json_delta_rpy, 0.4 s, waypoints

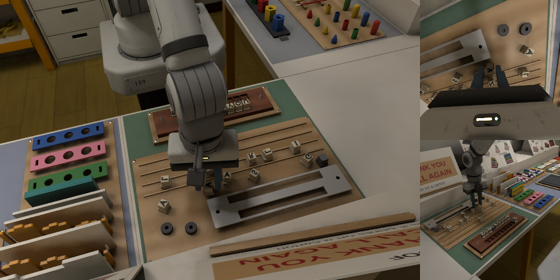R 583 44 836, 0 0 -100, -24 -97 0, 26. Camera 921 -12 1349, -64 13 -75, 27 96 -6

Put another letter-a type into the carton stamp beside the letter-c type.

{"arm": {"position": {"x": 0.6, "y": 0.0, "z": -7.9}, "rotation": {"roll": 0.0, "pitch": -0.1, "yaw": 0.0}}}
